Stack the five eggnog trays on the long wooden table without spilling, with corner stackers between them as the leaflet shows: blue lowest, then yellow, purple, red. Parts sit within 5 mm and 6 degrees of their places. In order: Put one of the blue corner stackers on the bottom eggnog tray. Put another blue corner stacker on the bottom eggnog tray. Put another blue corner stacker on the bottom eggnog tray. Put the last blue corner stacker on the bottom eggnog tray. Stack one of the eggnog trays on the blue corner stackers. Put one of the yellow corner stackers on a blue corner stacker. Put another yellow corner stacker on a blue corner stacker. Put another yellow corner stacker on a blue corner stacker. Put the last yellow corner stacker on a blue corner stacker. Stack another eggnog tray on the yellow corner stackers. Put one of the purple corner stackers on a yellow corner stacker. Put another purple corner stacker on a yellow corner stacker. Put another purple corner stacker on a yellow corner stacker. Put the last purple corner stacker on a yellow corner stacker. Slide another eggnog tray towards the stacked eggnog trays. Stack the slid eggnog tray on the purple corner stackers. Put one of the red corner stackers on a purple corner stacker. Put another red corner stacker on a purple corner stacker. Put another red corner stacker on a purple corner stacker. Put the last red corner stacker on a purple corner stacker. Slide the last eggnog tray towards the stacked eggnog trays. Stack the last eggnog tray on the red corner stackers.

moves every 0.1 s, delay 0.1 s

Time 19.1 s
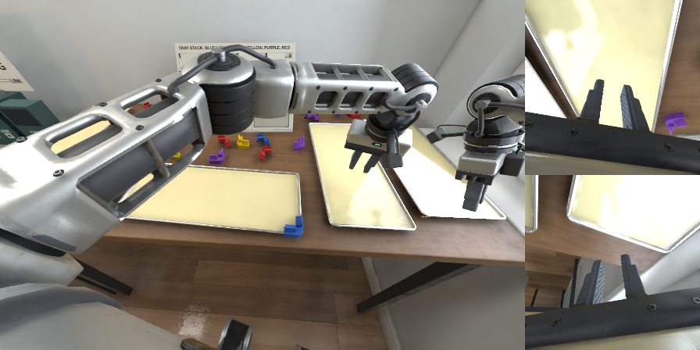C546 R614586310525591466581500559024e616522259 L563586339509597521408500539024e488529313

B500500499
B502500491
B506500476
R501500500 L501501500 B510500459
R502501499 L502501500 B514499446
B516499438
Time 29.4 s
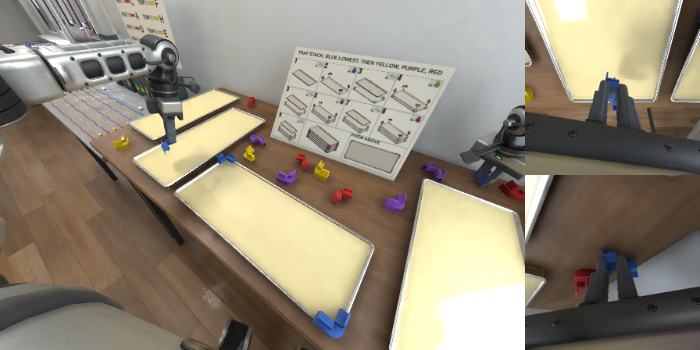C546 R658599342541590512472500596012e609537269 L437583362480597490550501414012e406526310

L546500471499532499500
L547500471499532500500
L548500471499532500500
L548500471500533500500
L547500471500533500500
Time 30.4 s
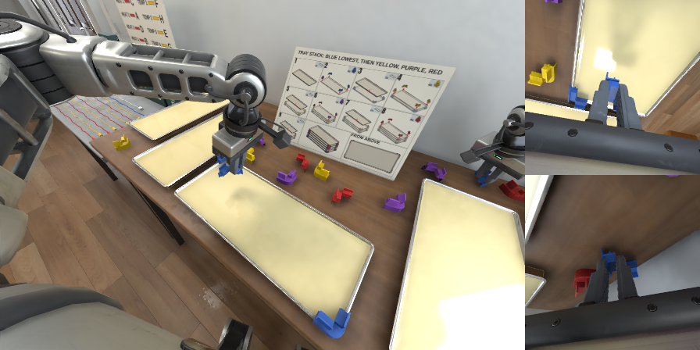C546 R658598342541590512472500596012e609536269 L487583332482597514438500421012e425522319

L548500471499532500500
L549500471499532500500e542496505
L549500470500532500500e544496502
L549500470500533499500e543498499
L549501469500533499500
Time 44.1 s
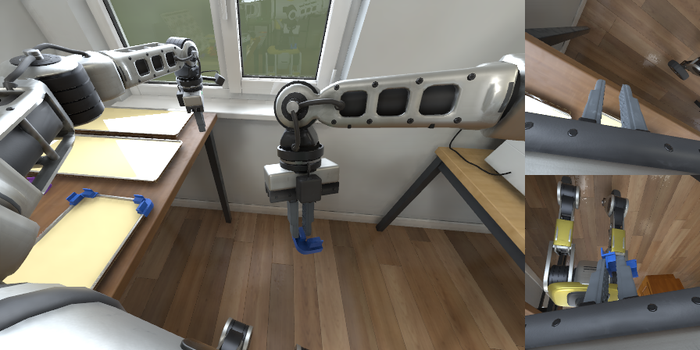C546 R519583291508591458598500519012e579520286 L450588388500600500524500403021e426531320

R499500500 B432495578
B431495579
L500500500 B431495578
B431495577
B433495576
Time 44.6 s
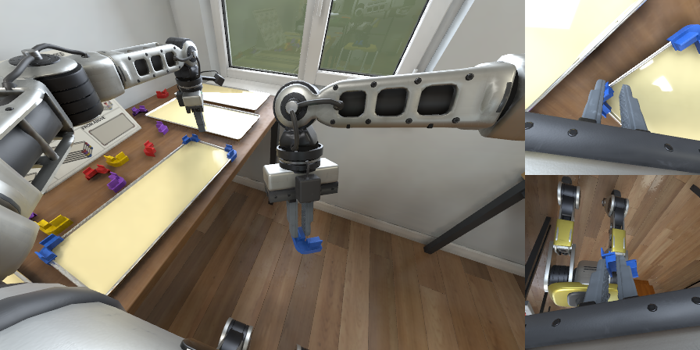C546 R518583291508591458598500519012e582520288 L450588388500600500524500403021e430531326

B436496573
L501500500 B440496569
R501500500 B444496563
B449497557
B455498551
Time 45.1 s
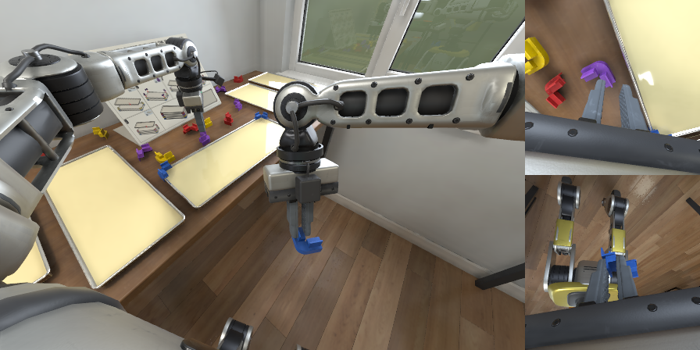C545 R518583291508591458598500519012e582520288 L450588388500600500524500403021e429531324

L501500501 B462499544
B469499536
B476499528
R501500500 L502501501 B483500519
B491500510
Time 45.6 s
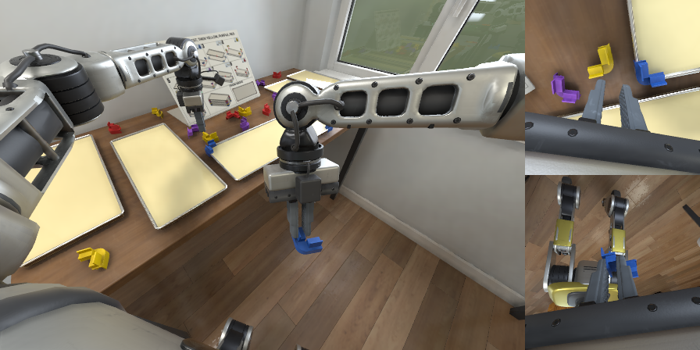C545 R518583291508591459598500519012e580520287 L450588388500600500524500403021e427531322

R501500501 B500500506
B510500513
B520501527
B529501541
L498501500 B536502553
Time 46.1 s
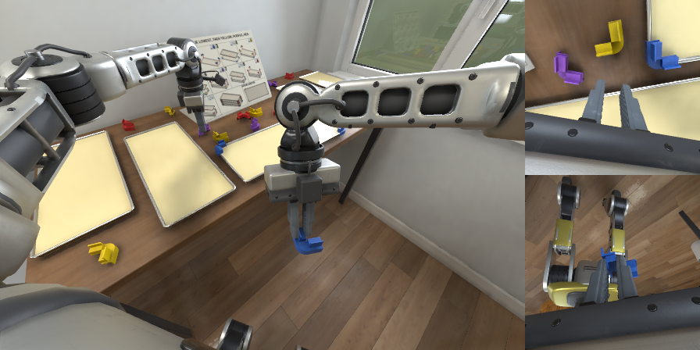C545 R519583291508591459598500519012e580520284 L450588388500600500524500403021e427531320

B542503562
R499500501 B546503569
L499501501 B548503572
B549503571
B547503568
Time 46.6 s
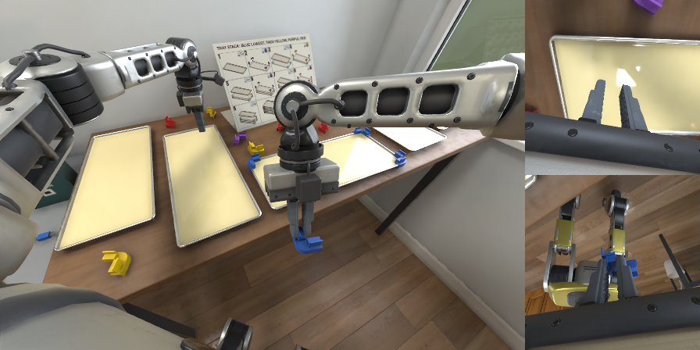C546 R518583291508591458598500519012e580520282 L450588388500600500524500403021e427531319

B542503562
B536502553
L500499499 B528501542
B519501529
L501499499 B510500515
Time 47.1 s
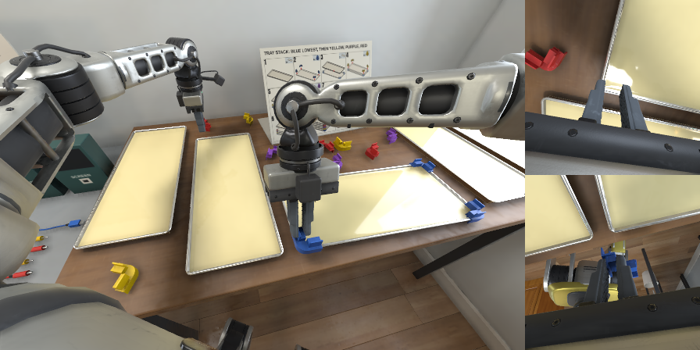C546 R518583291508591458598500519012e580520284 L450588388500600500524500403021e426531319

R501500498 L502499499
hold
hold
R499500501 L499500501
hold
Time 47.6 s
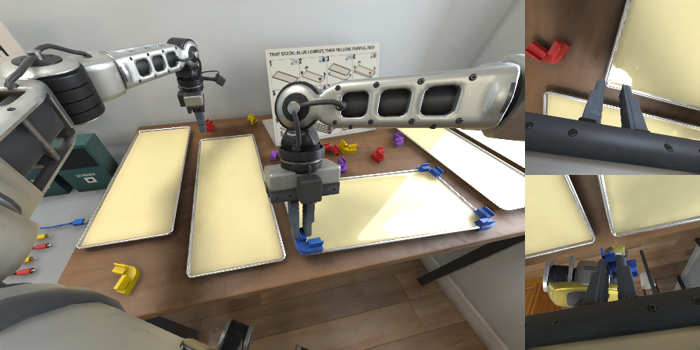C546 R519583291508591459598500519012e580520286 L450588388500600500524500403021e426531320

hold
hold
R501504502500501500500
R503508504
R505515506500502500500
R506520507500503500500
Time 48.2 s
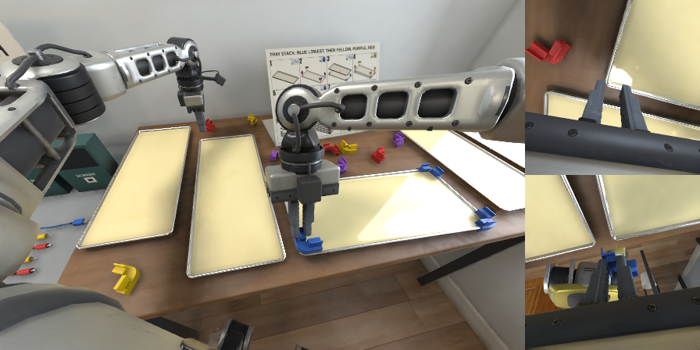C546 R519585292508591458598500518012e580521286 L450588388500600500524500403021e426531320

R504518505
R501512502
R500510501
R500510501
R501508502
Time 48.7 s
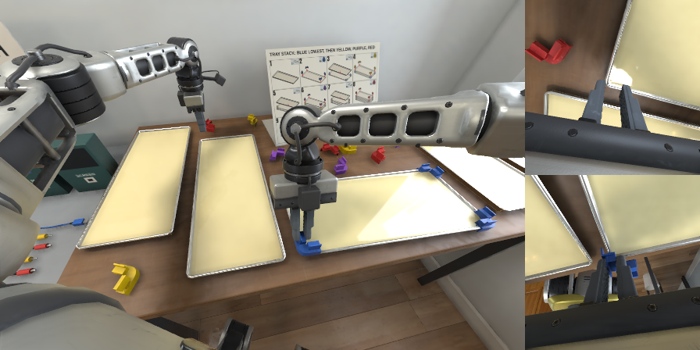C546 R521593294507591458599500515012e580525287 L450588388500600500524500403021e426531320

R502505503
R502503502
R501503502
R501504502
R500504501
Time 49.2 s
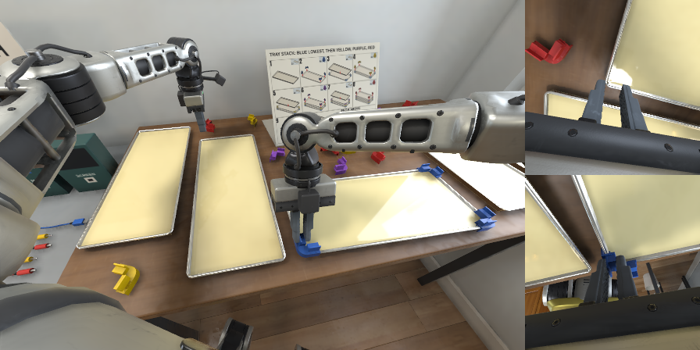C546 R521596295506590457599500515012e580527287 L450588388500600500524500403021e426531320

hold
R500501501501500500514
R500500501501500500512
R500500500
hold
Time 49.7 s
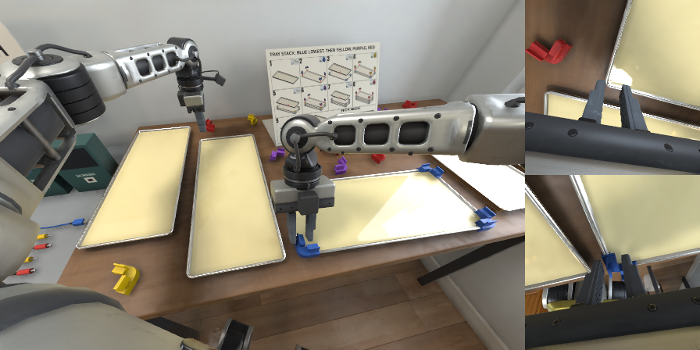C546 R521597295507591458599500515024e580527287 L450588388500600500524500403021e426531320

hold
hold
R500496500
R499490500500500501540
R495483497501500501540
R489480494504499500540
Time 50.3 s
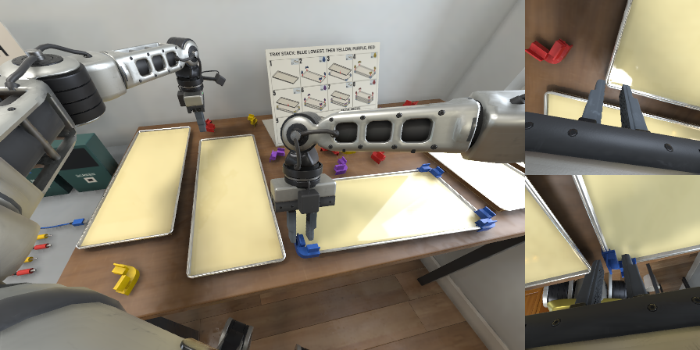C546 R521595295506591459599500515041e580526287 L450588388500600500524500403021e426531320

R477485488509499501522
R466493482514499502500
R458498478517499503500
R454500477518498503500
R457500478516498503500
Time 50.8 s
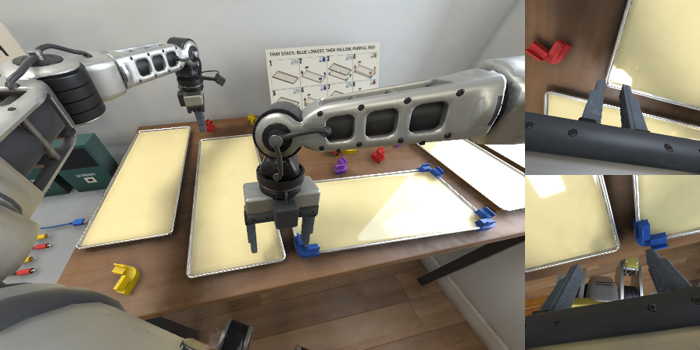C546 R507589287504597478599500517086e574518288 L450588388500600500524500403021e426531320

R464500482514499503500
R477500488509500502500
R488500494505500502500
hold
R499500500
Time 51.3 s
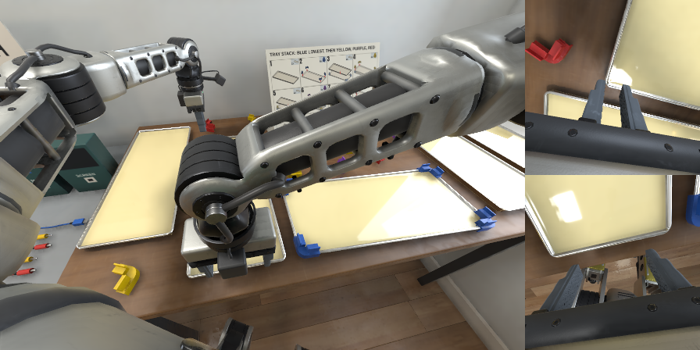C546 R490589279500600500598500519086e558511288 L450588388500600500524500403021e426531320

hold
hold
R500502500503500500500 L502500501500500499500
R500504499506500501500 L505500501500500497500
R500509498511500501500 L510500502500501494500
R500514498513500502500 L515500504500501492500
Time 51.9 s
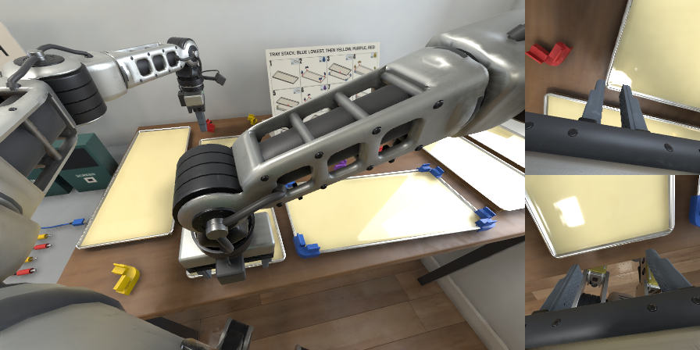C546 R490590279499600507598500519086e556509288 L452588389503600500524499403021e427531320

R499519498509500502500 L518500505500501491500
R500521500504500501500 L518500505500501490500
R500520500 L518502505500501490500
R500517500 L518505505501501490500
R500511500e493503500 L518510505501501490500
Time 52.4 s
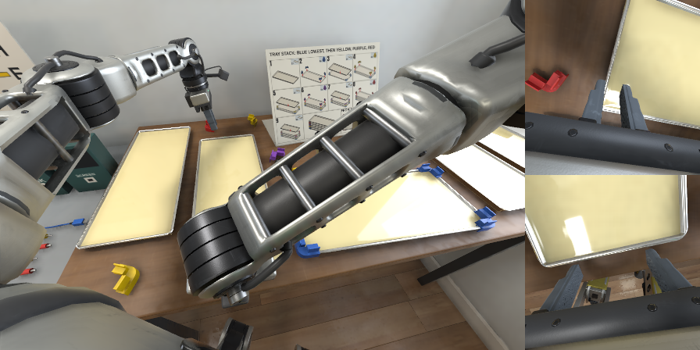C546 R490600278497598518598500519086e552512288 L462588391521598500521495402021e431534322

R500506500e497500500 L517515505500501491500
L514519504500501492500
L510521502500501495500
L504519501
L502516501500500499500
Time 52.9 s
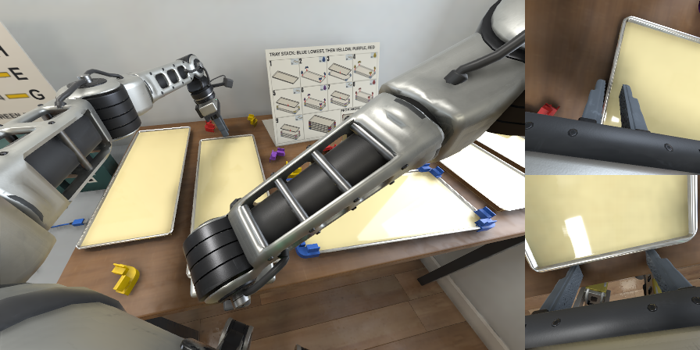C546 R490603278497598518598500519086e551512288 L468597393534594500519493402021e436540323

L500510501
L500505500
R500500502
R500500503
R500500502
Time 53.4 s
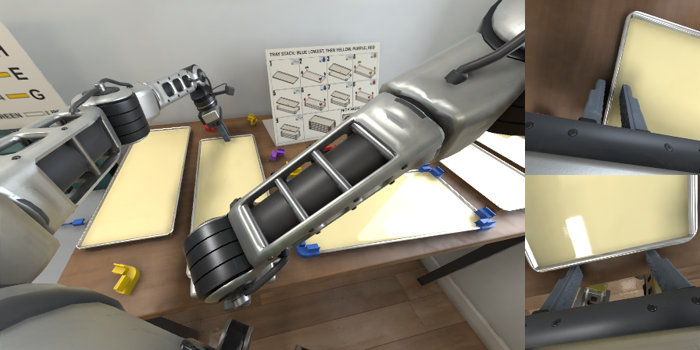C546 R490603278497598518598500519086e551512288 L469602393535594500519493402021e439542323

hold
hold
L500500500500500500479
hold
hold
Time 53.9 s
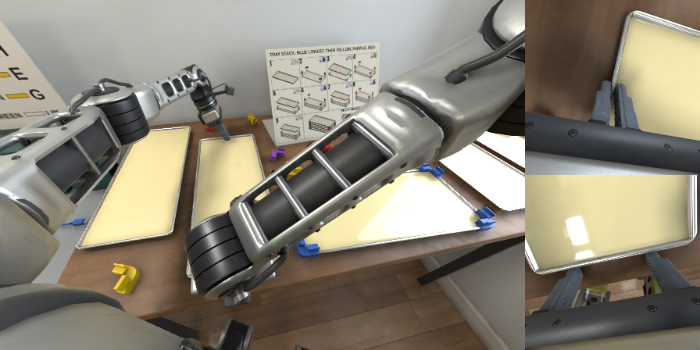C546 R490603279497598518598500519086e551512288 L469602393535594500519493402007e438542323

hold
R500500501
R499500503501500500500 L501501499500501500500
R499499505502500500500 L502501497
R499498508 L503501495499502500500
R499498511503501500500 L504502493497502499500
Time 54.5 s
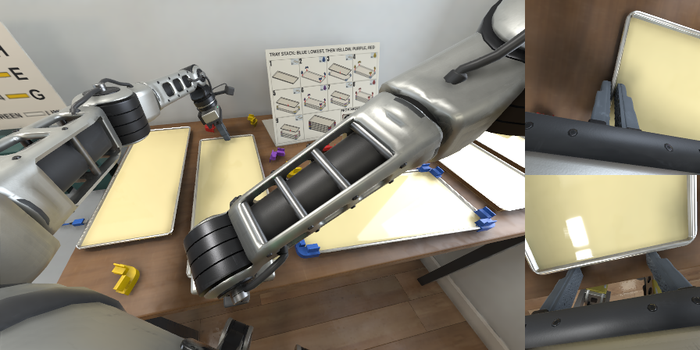C546 R490603279497598518598500519086e551512288 L469602393535594500519493402008e438542323

R498497514504501501500 L505502491496502499500
R498497516505501501500 L506502490496503499500
R498496518 L507503489
hold
L507503488495503499500
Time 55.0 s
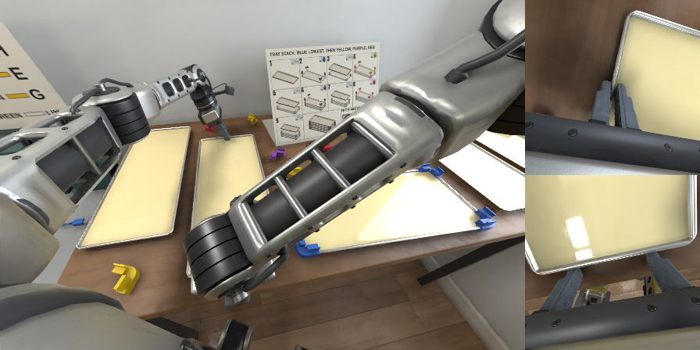C546 R490603279497598518598500519086e551512288 L469602393535594500519493402008e439542323

R498496518506501501500
hold
hold
hold
L507502489
R498495518 L508501489
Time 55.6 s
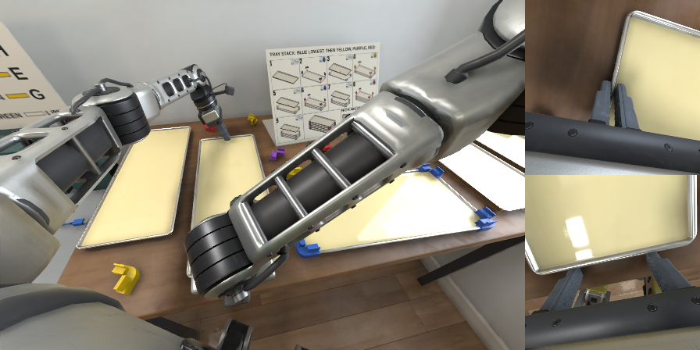C546 R490603279497598518598500519086e551512288 L469602393535594499518493402008e439542323

R497494518 L508499489
R497492518 L507498488
R498492518 L507496488
R498492518 L507496488
R498492517 L507497488
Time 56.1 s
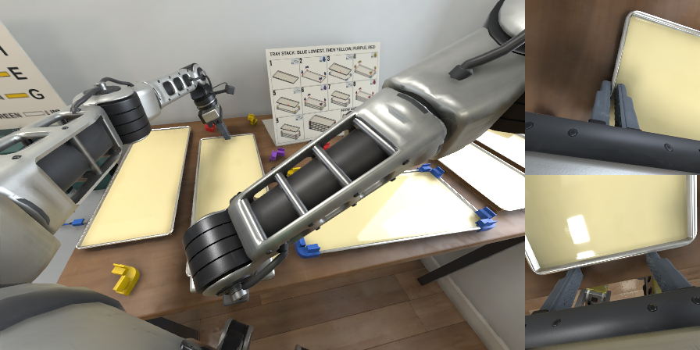C546 R490602279497598518598500518086e551512288 L469601393535594499518493402008e439542323

L507498488
L507498488
hold
hold
hold
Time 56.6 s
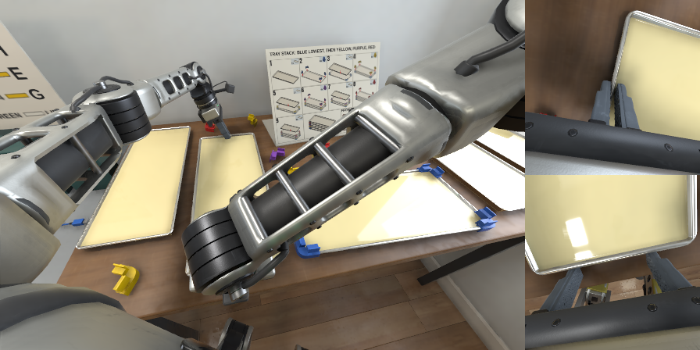C546 R490601279497598518598500518086e551511288 L469600393535594499518492402008e440542323

R498494517
R498493517 L507497488
R498491517 L507494487
R498488517 L506491487
R498484517 L506487487496502499500
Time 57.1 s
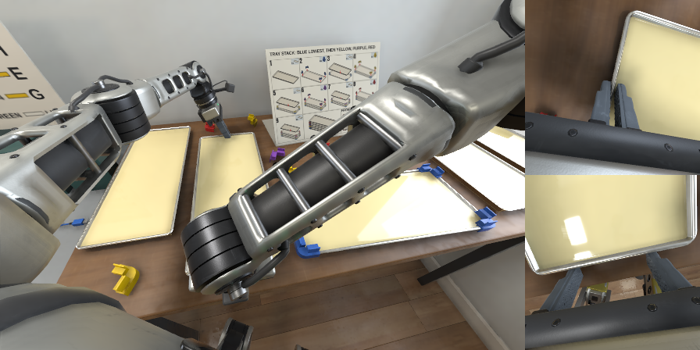C546 R490600279497598518598500518086e552511288 L469599393535594499518492402008e439541323

R499481517 L507484487
R500480517506500502500 L507484487
R501480517 L507485487495502498500
R503482517506499502500 L508486487495502498500
R505485516 L508488486496501498500
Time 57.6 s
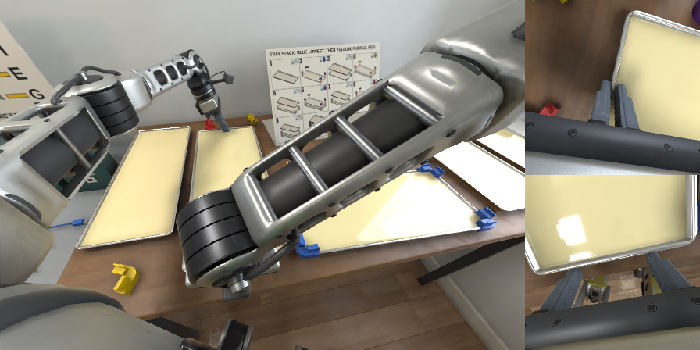C546 R491593279496598518598500519086e555507287 L469592393535594500519493402008e435538322

R507489516506498502500 L509492484496500498500
R510492516506497502500 L508495484495500498500
R513494517506496502500 L510497484495499498500
R517495517505496502500 L512497483496498498500
R520494516505494502500 L511498481496497498500
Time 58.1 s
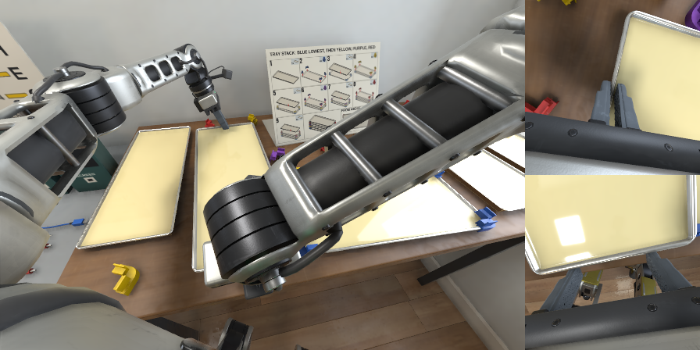C546 R498590279495598518597500525086e563505285 L469589392535594502525493403008e430536321

R523494517506493502500e531493490 L512498479495496498500
R526494517506492502500 L513498478495495498500
R529493518506491502500 L515497476496495498500
R533494519506490503500 L516497474496494498500
R536494520506489503500 L518496472495493497500
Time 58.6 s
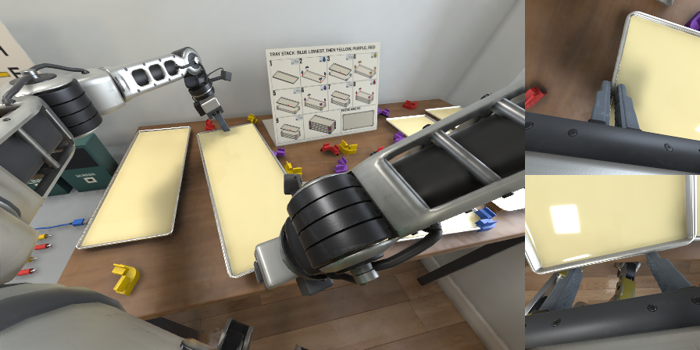C546 R514590280493598517593500538086e582504280 L471590387534594507538493408008e421536318

R539494521507488502500e550502467 L519496470495492497500
R541493522507487502500e548502460 L520497468496491497500
R544493523506485503500e549506452 L522497466496490497500
R547493525506485503500 L524496463496490496500
R549493527507484503500 L527496461496489496500
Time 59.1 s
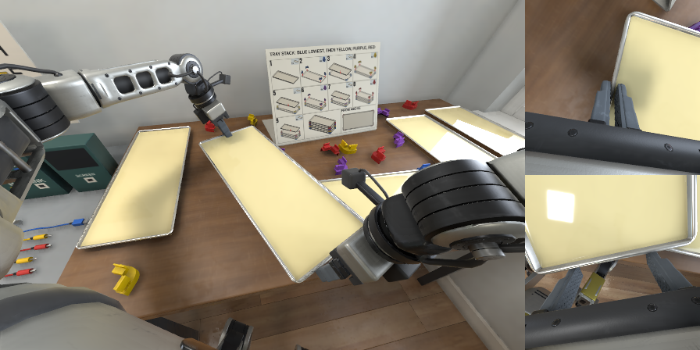C546 R539590283488598514582502558087e610507260 L473590379531594515558494419008e412535313

R550493528507484502500 L528496459496488495500
R550494529507483502500 L531495456496488495500
R550494530507483502500 L533495454497487495500
R548494531507483502500e510518477 L535495453497487495500e502493501
R545494531506483502500 L536495453496488495500
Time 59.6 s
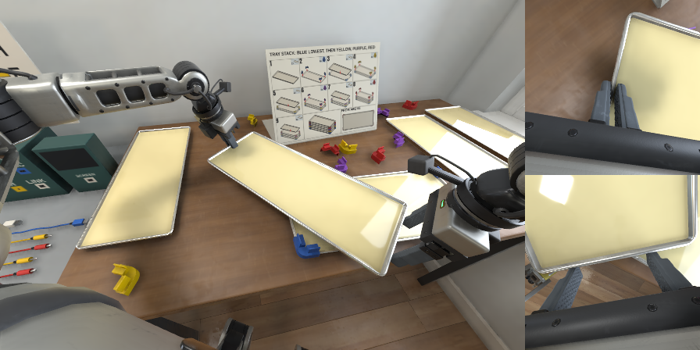C546 R571590292483598510560502580087e626517234 L479589364526593525580494440008e405533309

R541495531505484502500 L538495453496488495500
R536495531505484502500 L538495454497488495500
R531495531505484503500 L538495456498489494500
R526495530504485504500 L539495458498489494500
R521495528503486504500 L539495461498490494500
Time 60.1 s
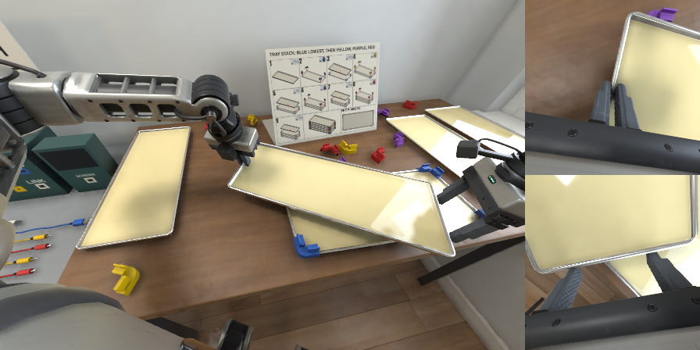C546 R600590305481598505533501594087e627522234 L490589345518593532594493467008e410531313

R516495527503486504500 L538494464499491494500
R512495526503487504500 L538494467499491494500e535495514
R508495525503487504500e490500525 L537494470499492493500
R505496524503488505500 L536493473499493493500
R501495522503489505500 L535493475500493493500
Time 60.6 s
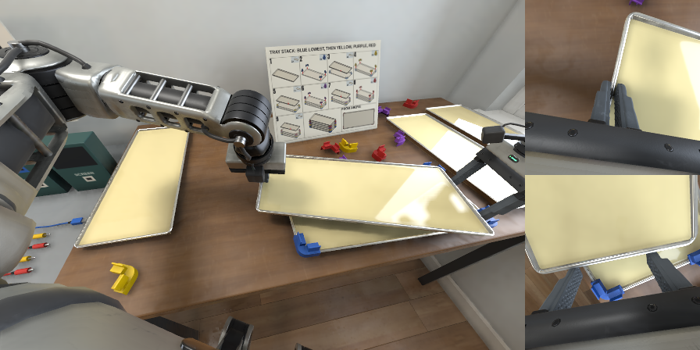C546 R619590318481598499507502600087e622523249 L503589327509593535600493493008e429528321

R498497519502490505500 L534495477500494494500
R496496518502490505500 L533494481500495493500
R493497516502491506500 L531493484500496493500
R491497515501492506500 L528493486500496493500
R489497513501493506500 L527493488500497493500
